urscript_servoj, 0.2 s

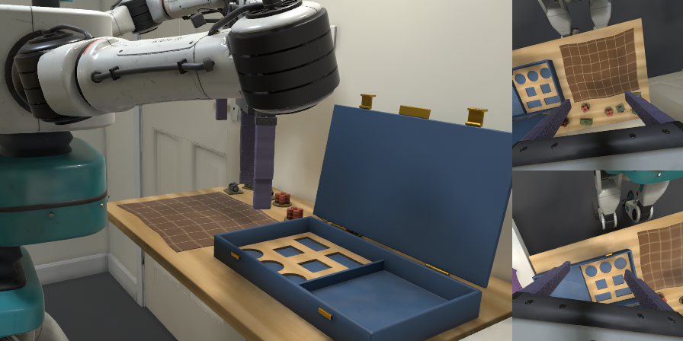R joints 104 66 -83 133 -72 100 -91, 315 -250 156, 0 0 -100, 34 94 0, 128. L joints 112 20 -91 90 -69 97 -108, 437 52 215, 0 0 -100, 0 100 0, 128. Torso joints 274. Base. Camera -64 -913 364, 48 84 -23, 87 -49 3
servoj([1.8164, 1.1513, -1.4564, 2.3134, -1.2641, 1.7522, -1.5964]) # right
rq_move(0) # right
servoj([1.9606, 0.3464, -1.5814, 1.5754, -1.2016, 1.6887, -1.8918]) # left
rq_move(0) # left
set_torso([0.274])
set_base([0.000, 0.000, 0.0000])

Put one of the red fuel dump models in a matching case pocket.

servoj([1.8149, 1.1555, -1.4566, 2.3126, -1.2665, 1.7531, -1.6016]) # right
servoj([1.9562, 0.3470, -1.5835, 1.5725, -1.2065, 1.6860, -1.8965]) # left
